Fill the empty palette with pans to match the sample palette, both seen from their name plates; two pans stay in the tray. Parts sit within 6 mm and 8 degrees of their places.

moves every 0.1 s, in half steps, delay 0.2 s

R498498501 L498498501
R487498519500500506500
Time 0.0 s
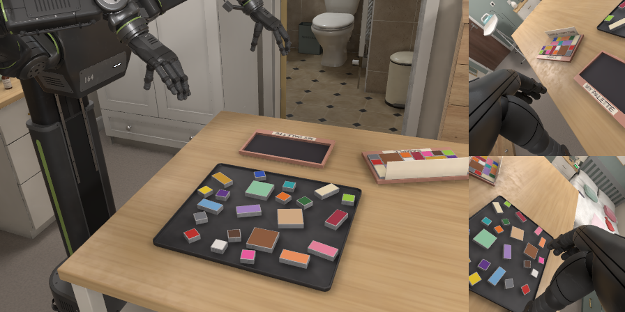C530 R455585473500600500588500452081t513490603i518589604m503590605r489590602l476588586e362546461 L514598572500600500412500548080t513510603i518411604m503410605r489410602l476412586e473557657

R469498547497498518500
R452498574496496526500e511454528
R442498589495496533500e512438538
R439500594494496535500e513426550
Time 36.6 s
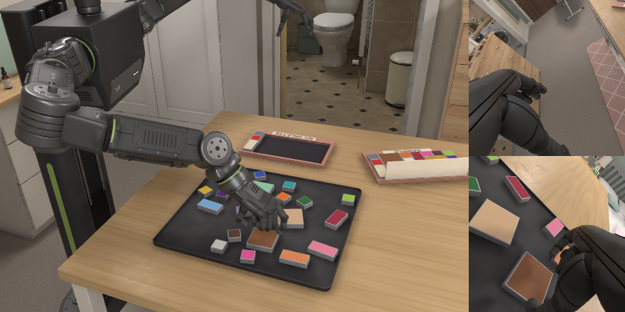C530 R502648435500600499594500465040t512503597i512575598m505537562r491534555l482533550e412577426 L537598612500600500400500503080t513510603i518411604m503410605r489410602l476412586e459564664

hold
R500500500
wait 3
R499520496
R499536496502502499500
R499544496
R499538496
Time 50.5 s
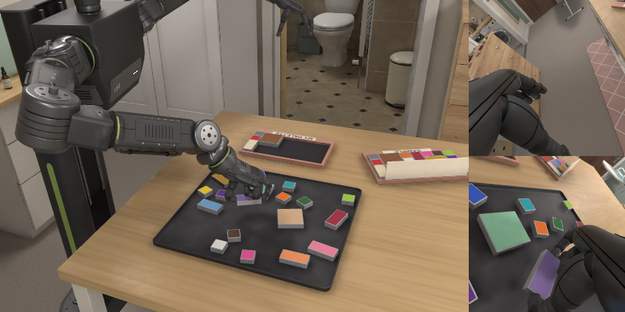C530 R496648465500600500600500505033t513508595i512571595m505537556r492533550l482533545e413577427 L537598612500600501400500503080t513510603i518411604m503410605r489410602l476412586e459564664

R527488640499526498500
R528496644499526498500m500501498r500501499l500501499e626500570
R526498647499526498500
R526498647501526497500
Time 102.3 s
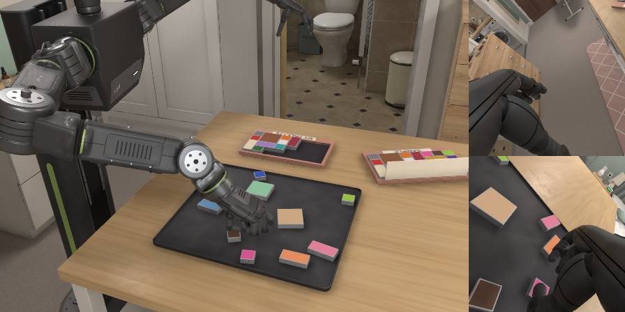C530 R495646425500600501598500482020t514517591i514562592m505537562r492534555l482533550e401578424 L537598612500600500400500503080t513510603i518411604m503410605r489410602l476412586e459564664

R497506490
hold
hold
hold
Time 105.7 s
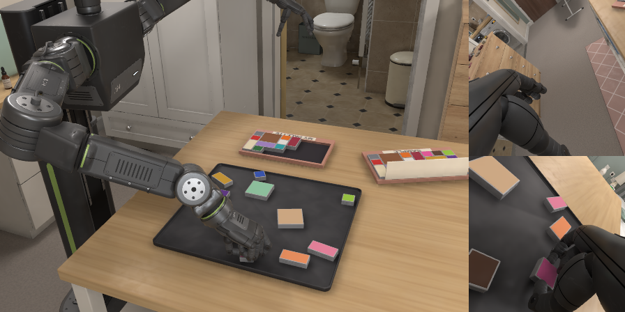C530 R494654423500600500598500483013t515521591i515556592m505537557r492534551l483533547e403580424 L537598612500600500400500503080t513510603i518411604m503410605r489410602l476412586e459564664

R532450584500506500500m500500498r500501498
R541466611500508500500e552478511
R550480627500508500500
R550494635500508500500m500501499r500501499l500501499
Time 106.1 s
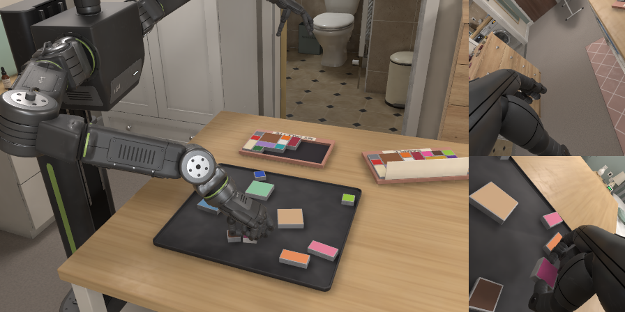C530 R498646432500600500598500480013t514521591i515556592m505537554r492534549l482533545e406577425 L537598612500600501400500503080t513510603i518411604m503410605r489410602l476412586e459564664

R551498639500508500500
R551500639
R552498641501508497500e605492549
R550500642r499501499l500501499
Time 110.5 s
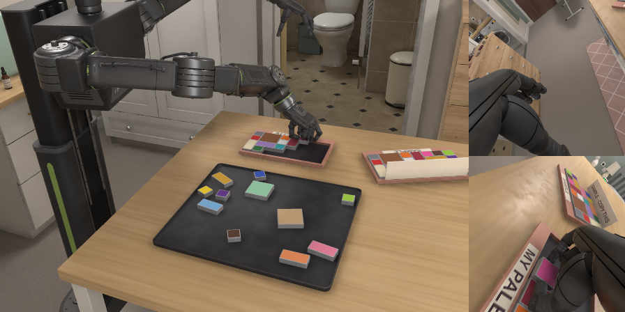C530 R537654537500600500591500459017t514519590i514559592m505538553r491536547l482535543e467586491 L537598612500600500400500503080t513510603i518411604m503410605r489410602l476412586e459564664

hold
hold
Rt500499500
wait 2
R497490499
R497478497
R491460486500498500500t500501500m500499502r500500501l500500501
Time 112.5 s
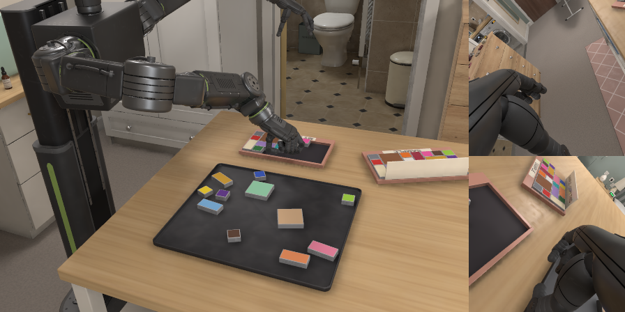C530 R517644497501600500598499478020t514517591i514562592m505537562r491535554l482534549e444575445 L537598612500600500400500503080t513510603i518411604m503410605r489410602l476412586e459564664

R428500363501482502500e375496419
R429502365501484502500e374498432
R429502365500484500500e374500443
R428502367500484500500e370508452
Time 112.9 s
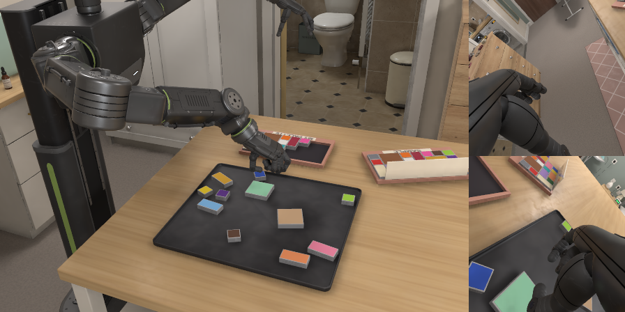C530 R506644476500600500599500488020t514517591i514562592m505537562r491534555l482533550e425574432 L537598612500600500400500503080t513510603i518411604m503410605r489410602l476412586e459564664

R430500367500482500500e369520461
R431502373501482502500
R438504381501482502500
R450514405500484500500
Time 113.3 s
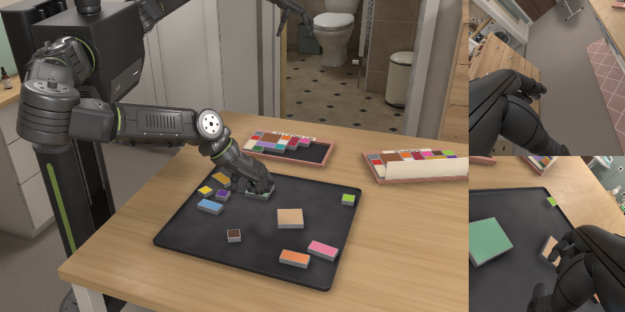C530 R495645455500600500600500497020t514517591i514562592m505537562r491534555l482533550e405577425 L537598612500600500400500503080t513510603i518411604m503410605r489410602l476412586e459564664

R464524430500488500500
R478522456500492500500
R489514478
hold
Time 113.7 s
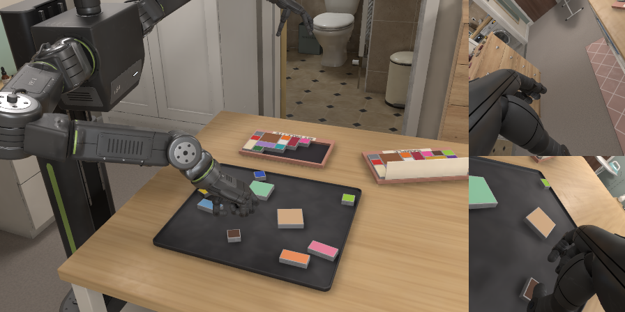C530 R487647441500600500600500505020t514517591i514562592m505537562r491534555l482533550e395579424 L537598612500600500400500503080t513510603i518411604m503410605r489410602l476412586e459564664

hold
hold
hold
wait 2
R500502500
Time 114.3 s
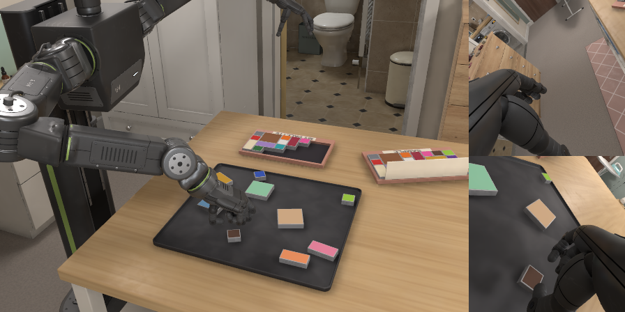C530 R487648439500600500600500506020t514517591i514562592m505537562r491534555l482533550e394580424 L537598612500600500400500503080t513510603i518411604m503410605r489410602l476412586e459564664

hold
hold
R499502498
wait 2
R499522498500498500500
R501540496
R501548496
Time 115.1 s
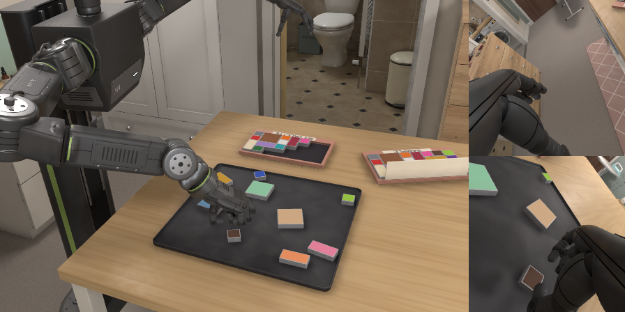C530 R487649439500600500600500506020t514517591i514562592m505537562r491534555l482533550e395580424 L537598612500600500400500503080t513510603i518411604m503410605r489410602l476412586e459564664

R499542496
R499530498
R497518499
hold
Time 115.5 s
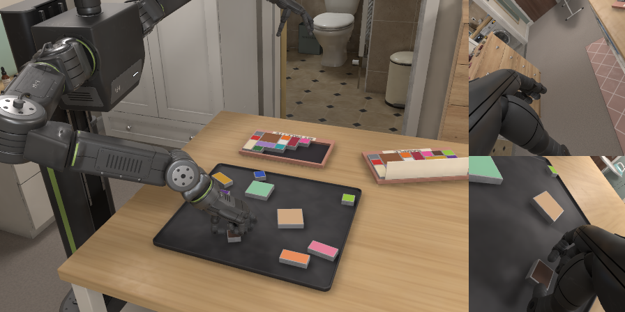C530 R487656439500600500600500507020t514517591i514562592m505537562r491534555l482533550e397581424 L537598612500600500400500503080t513510603i518411604m503410605r489410602l476412586e459564664

R499504498
hold
Rt500503500i500496499
Rt500505500i500494500
Ri500495500
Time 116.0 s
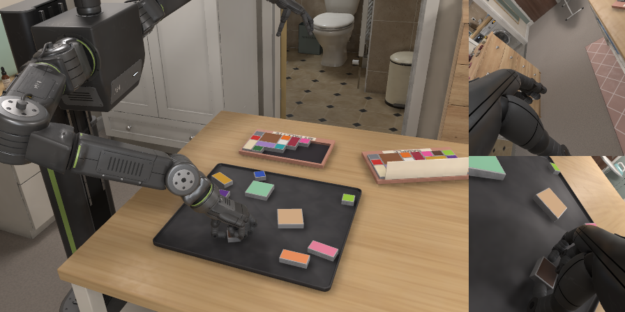C530 R487657439500600500600500507020t514517591i514562592m505537562r491534555l482533550e398581424 L537598612500600500400500503080t513510603i518411604m503410605r489410602l476412586e459564664

Ri500495500
Rt500500499i500498498
Rt500502499i501496498m500500499r500500498l501500498
Rt500506498i501494497m500500497
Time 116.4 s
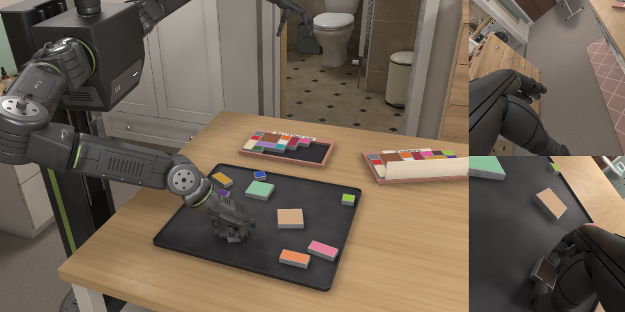C530 R487657439500600500600500507014t514520591i514557592m505537562r491534555l482533550e398581424 L537598612500600500400500503080t513510603i518411604m503410605r489410602l476412586e459564664

Rr500500497
R497498499t501507498i501493498m500500497l501500498
R497488499m500500497r500500498
R500476500r500500498l501500498
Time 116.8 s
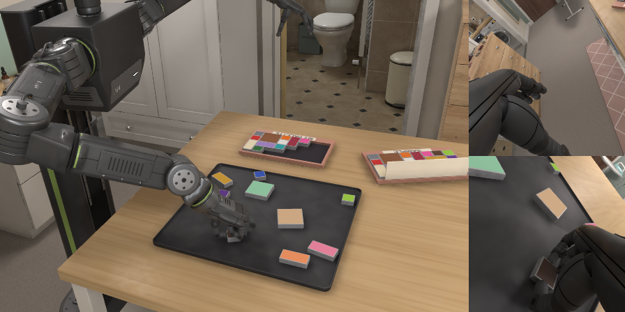C530 R487657439500600500600500507013t514521590i514556591m505537559r491534553l482533548e398581424 L537598612500600500400500503080t513510603i518411604m503410605r489410602l476412586e459564664

R505458509500502500500m500500497r500500498l500500498
R513446523500504500500
R530444549500508500500i501492497m500500498r500500498l500500498
R547450578500512500500e557476508
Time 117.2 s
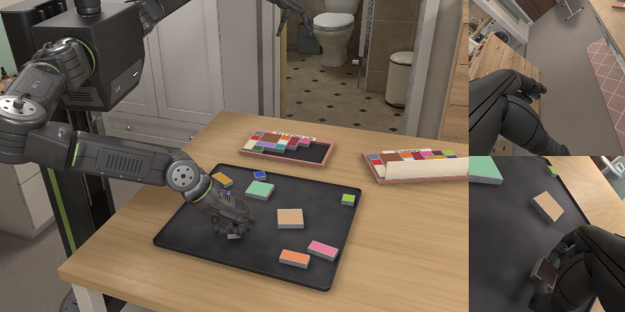C530 R487653440500600500600500506013t514521591i514557592m505537556r492533551l482533546e397580424 L537598612500600500400500503080t513510603i518411604m503410605r489410602l476412586e459564664

R561468603500516500500m500501498r500501498l500501498e591474516
R570482619499518498500
R574492626499518498500
R576498629499518498500
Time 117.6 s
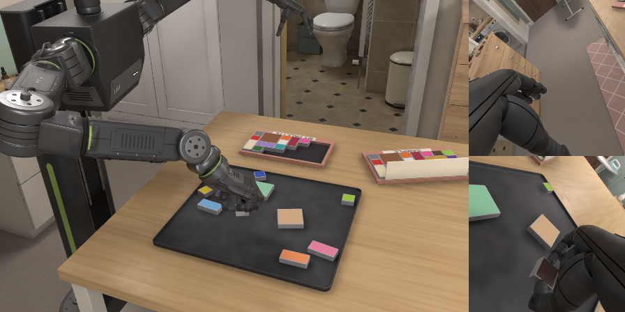C530 R495645452499600500600501500013t514521591i514556592m505537554r492534549l482533544e408577426 L537598612500600501400500503080t513510603i518411604m503410605r489410602l476412586e459564664

R576498629499518498500r500501499l500501500
R576500631501518497500
R576498631501516497500e627498580
R576498631501516497500
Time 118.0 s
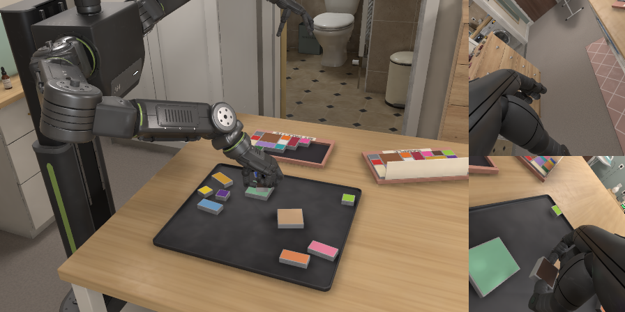C530 R507645472499600499599501490014t514521591i514556592m505538553r492535548l482534543e428576433 L537598612500600501400500503080t513510603i518411604m503410605r489410602l476412586e459564664

R574498630499518498500
R574498630499518498500
R574498630499518498500
R574498632501518497500
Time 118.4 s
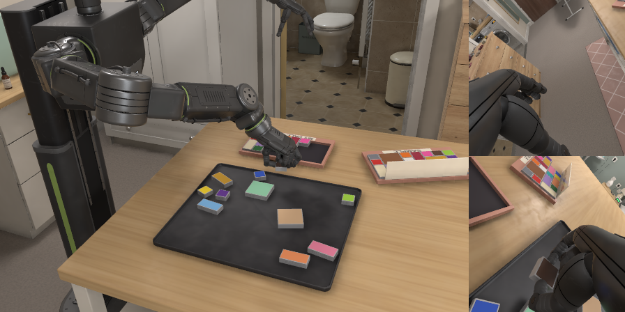C530 R519645493499600499598501481014t514521591i514556592m505538553r492535547l482535543e447577448 L538598612500600501400500503080t513510603i518411604m503410605r489410602l476412586e459564664

R574500632502518499500
R574500630502516499500
R569504623499516498500
R564508612499516498500
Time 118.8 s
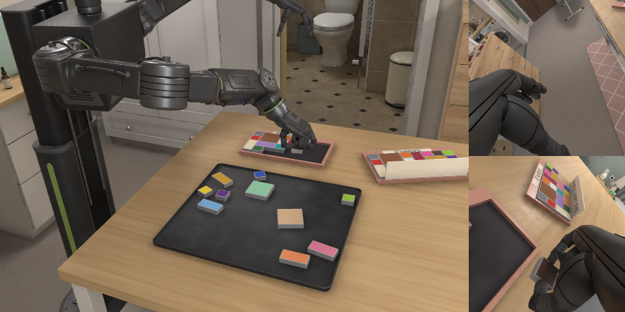C530 R532645513499600500596501471014t514521591i514556592m505538553r492535547l482535543e461579469 L538598612500600501400500503080t513510603i518411604m503410605r489410602l476412586e459564664

R548522588499516498500
R533530561501512497500
R519528534501508497500
hold
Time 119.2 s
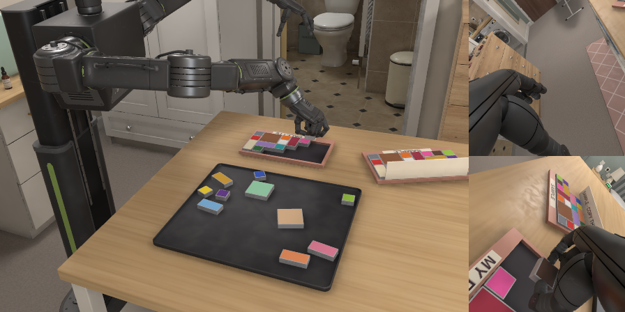C530 R541647531499600500593501463014t514521591i514556592m505538553r492535547l482535543e467584489 L538598612500600501400500503080t513510603i518411604m503410605r489410602l476412586e459564664

R501508502499502498500
hold
R497500499
hold
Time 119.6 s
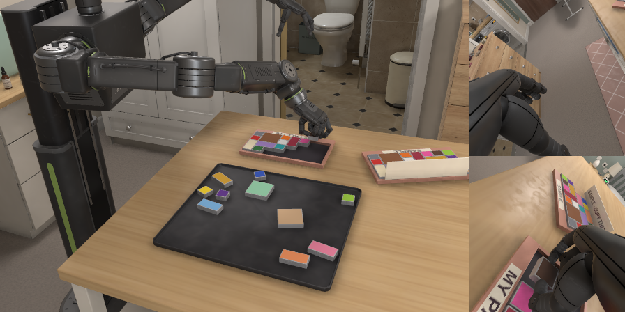C530 R543650534499600500592501460014t515521591i514556592m505538553r492535547l482535543e467586492 L537598612500600501400500503080t513510603i518411604m503410605r489410602l476412586e459564664

hold
R499508498e497514503
R499516496499498498500e499526503
R499522496e497530503
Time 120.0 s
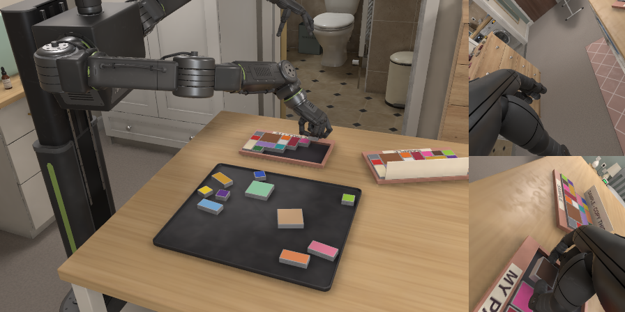C530 R543650534500600500592500460014t515521591i514556592m505538553r492535547l482535543e467587493 L538598612500600500400500503080t513510603i518411604m503410605r489410602l476412586e459564664

R499522496e497530505
R496514501e497524505
R493510504e497522505
R493504504e496518501
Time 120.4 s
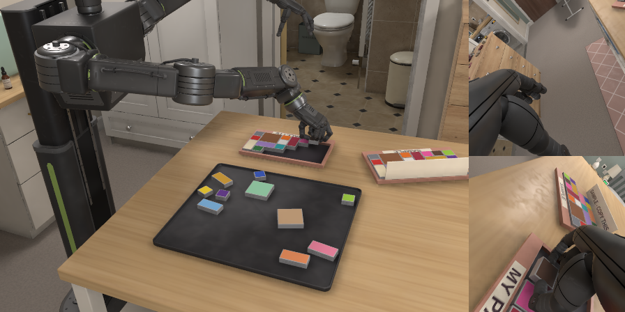C530 R544654534500600499592500461014t515521591i514556592m505538553r492535547l482535543e467591493 L538598612500600500400500503080t513510603i518411604m503410605r489410602l476412586e459564664

Rt499505498i501494498r500501500e499514504
Rt500501499i501498499
Rt500499500i500500499r500499500e496514501
Rt500498501i500501500r500499500
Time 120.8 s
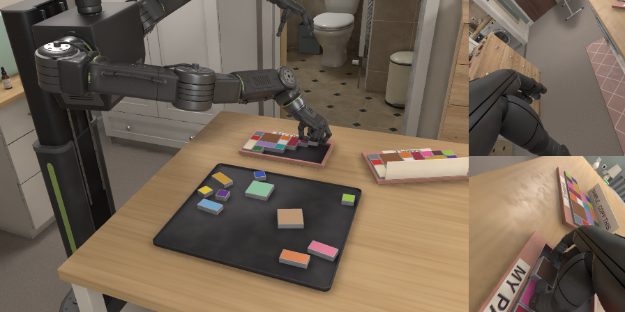C530 R543654534500600500592500461014t514521590i514557592m505538553r492536547l482535543e466593492 L538598612500600500400500503080t513510603i518411604m503410605r489410602l476412586e459564664

Rt500497501i500501500
Rt500496500i500502500
Rt500496500
Rt500496501
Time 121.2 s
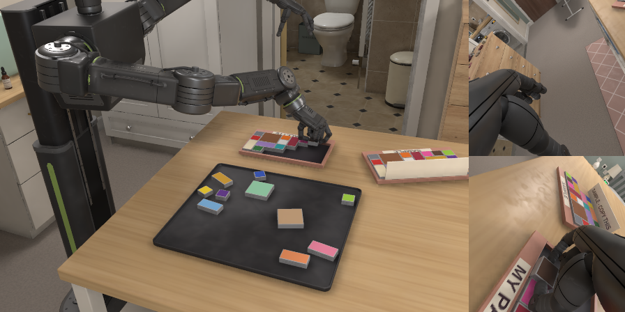C530 R543654534500600500592500461017t514519590i514559592m505538553r492535548l482535543e466595492 L537598612500600500400500503080t513510603i518411604m503410605r489410602l476412586e459564664

R499500498t500497501
hold
hold
hold
R497492499
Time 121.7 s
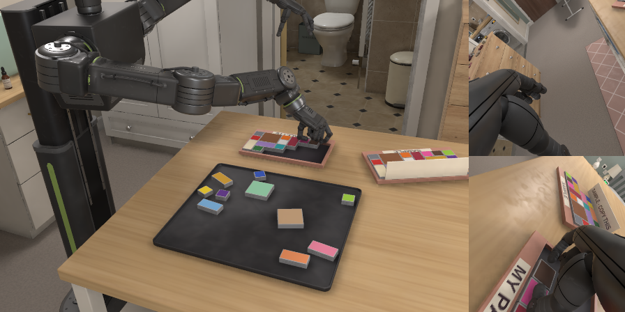C530 R543654534500600500592500461020t514516590i514560592m505538553r492535548l482535543e466595492 L537598612500600500400500503080t513510603i518411604m503410605r489410602l476412586e459564664

R495480497
R487462491502502499500
R471448482502506499500t499498500i499504500m500499504r500500502l500499503e501452462
R443448463500514500500t498493500i499510499m500499506r500499505e496428440
R416458446500520500500t499489506i499514506m500499506e492410427
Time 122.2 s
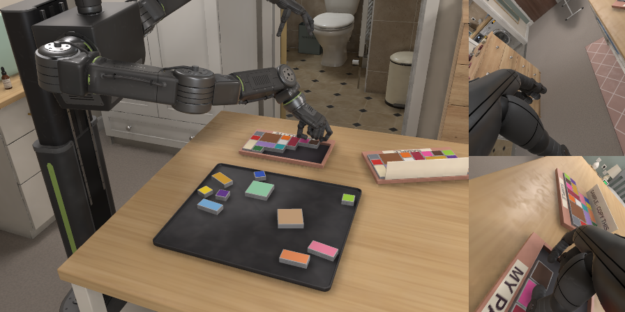C530 R542651534501600500592499460021t514515591i514560592m505538553r492535548l482535543e466592489 L538598612500600500400500503080t513510603i518411604m503410605r489410602l476412586e459564664

R393474431501524502500m500500505l501498503e482400420
R377488421501526502500r500500502l501499503e475396424
R372496416499528504500t500497502m500500502l501499502e470394438
R367500415499528504500r500500502l500500501e466392452
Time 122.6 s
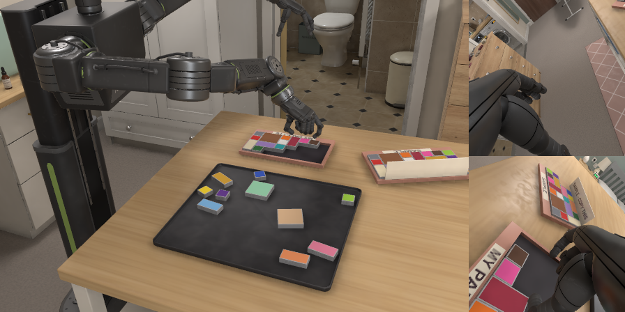C530 R530645526502600500588499452038t513505596i513575597m505537560r492534552l482533547e464577477 L537598612500600500400500503080t513510603i518411604m503410605r489410602l476412586e459564664

R367500413499528504500m500500501l500500501e463396461
R366500412499528504500r500500502e459400469
R366500412499528504500e458418467
R368500413499530504500l500500501e458444459
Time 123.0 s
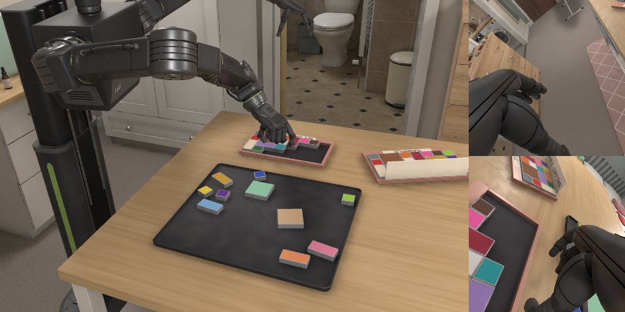C530 R510645514502600500580499440041t513503598i513575598m505537562r492534555l482532549e458561469 L537598612500600500400500503080t513510603i518411604m503410605r489410602l476412586e459564664

R374500417499530503500e459450462
R383504425499528503500e464458471
R404514440499524503500e478478482
R430524455499520503500e490496486
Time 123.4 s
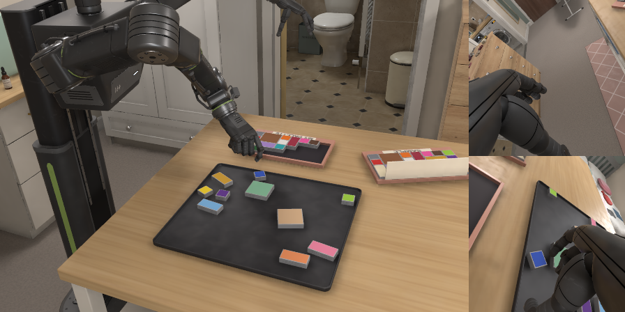C530 R491645501501600500570500428041t513503598i513575598m505537562r492534556l482532550e451552462 L537598612500600500400500503080t513510603i518411604m503410605r489410602l476412586e459564664

R458522471499514503500
hold
R489506493
hold
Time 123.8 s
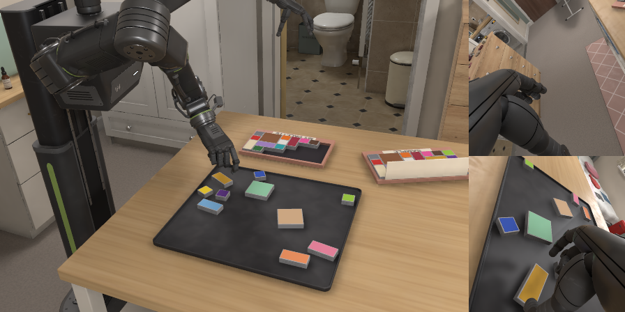C530 R480648494500600500562500422041t513503598i513575598m505537562r492534556l482532550e450552460 L537598612500600500400500503080t513510603i518411604m503410605r489410602l476412586e459564664

hold
hold
R497518497
R497536497
R497544497
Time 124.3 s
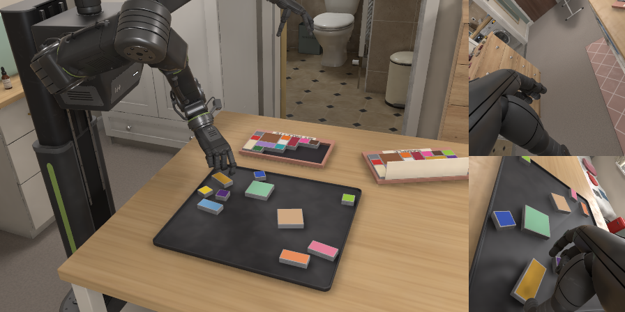C530 R479648493500600500561500421041t513503598i513575598m505537562r492534556l482532550e450552461 L537598612500600500400500503080t513510603i518411604m503410605r489410602l476412586e459564664

R497540497502500499500
R497528499
R497516499
R497508499
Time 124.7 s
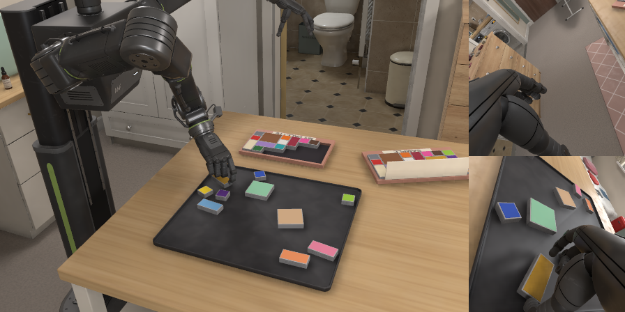C530 R479655493500600500561500421041t513503598i513575598m505537562r492534556l482532550e453557461 L538598612500600500400500503080t513510603i518411604m503410605r489410602l476412586e459564664

hold
hold
Rt500505494i500495494
hold
Rt500505495i500496495
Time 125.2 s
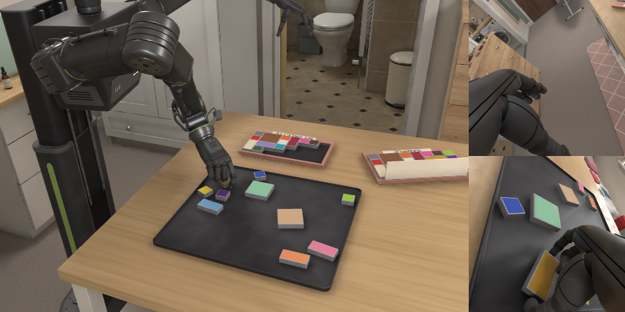C530 R479656493500600500561500421038t513504596i513573597m505537562r492534556l482532550e453558461 L537598612500600500400500503080t513510603i518411604m503410605r489410602l476412586e459564664

Rt500500502i500499501
Rt499503503i500495502m500500499r500500498l500501499
Rt500506503i501492501m500500497l501500498
R497492499t500508501i501492500r500500497l501500498
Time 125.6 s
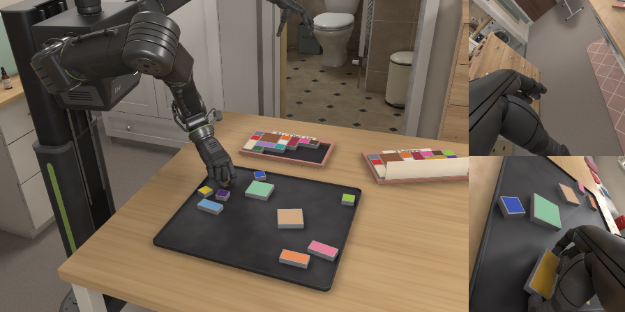C530 R479656493500600500561500421035t513506594i513571594m505537562r492534555l482533550e453558461 L537598612500600500400500503080t513510603i518411604m503410605r489410602l476412586e459564664

R497482499t501508499i501493499m500500497l501500498
R503466501m500500497r500500498l500500498
R511454507500496500500r500500498l500500498
R531448520500492500500m500500497r500500498l500500498
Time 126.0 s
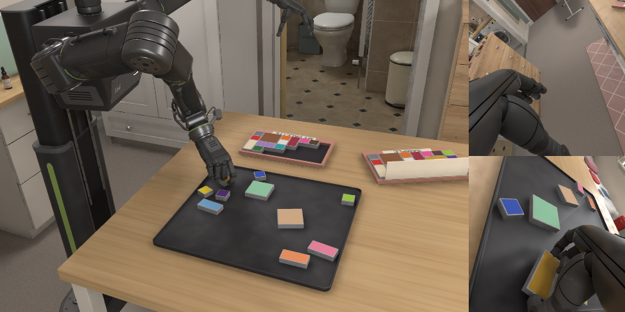C530 R479654493500600500561500421034t513507595i513570594m505537558r492534552l483533547e452556461 L538598612500600500400500503080t513510603i518411604m503410605r489410602l476412586e459564664

R557448535500484500500
R582460550500478500500m500500498r500500498l500501498
R600474561500474500500m500500498r500500498e527490554
R610488566500474500500
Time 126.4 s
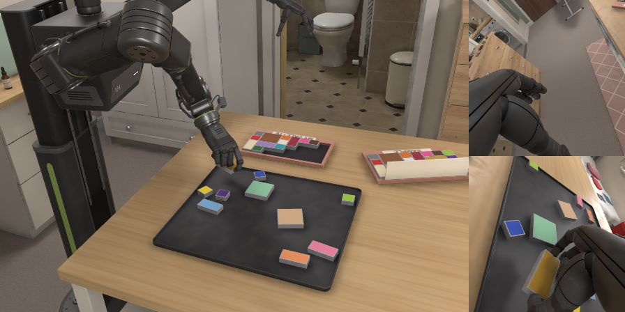C530 R487646498500600500567500425034t513507595i513570594m505537555r492533550l482533545e451552463 L537598612500600501400500503080t513510603i518411604m503410605r489410602l476412586e459564664

R615494569499474498500
R616498571501474497500m500501499r499501499l500501499e539546545
R617498573501472497500e537568531
R616500571501474497500e535572533
